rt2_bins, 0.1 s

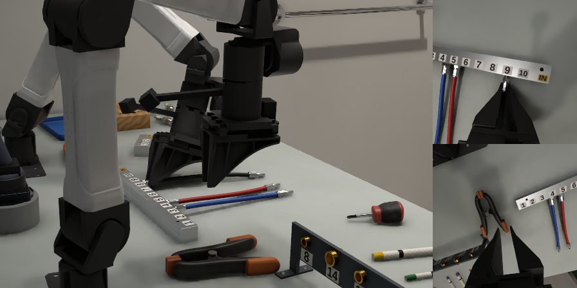R 266 -209 919, -2 0 -100, 7 100 0, 21. L 262 68 821, -35 -27 -90, -12 96 -25, 10. Camera -97 -1124 1278, 36 88 -30, 93 -37 2

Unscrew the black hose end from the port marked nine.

0 128 128 128 128 128 128 184 128 127 128 159 131 128 254
